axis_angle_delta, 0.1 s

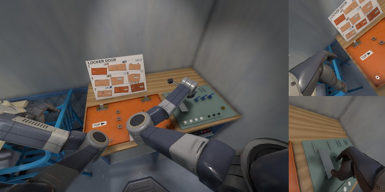R 546 -367 112, 0 0 -100, 67 -74 0, 17, tips 15 24 125, 15 69 126, 6 44 74, -10 40 66, -21 39 60. L 449 351 222, 0 0 -100, -100 0 0, 96, tips 15 12 123, 21 -106 124, 4 -106 125, -13 -107 122, -28 -104 102. Base. Camera 113 -14 667, 67 -13 -73, -19 -98 0

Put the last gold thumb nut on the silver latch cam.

right position: -0.7 -3.1 1.0; gripper: 2.0; thumb: 0.0 -0.2 0.0; index: 0.0 0.2 0.0; middle: 0.0 0.0 -0.1; ring: 0.0 0.0 0.0; little: 0.1 0.0 -0.1
left position: 0.0 0.0 0.0
base: 0.0 0.0 0.0
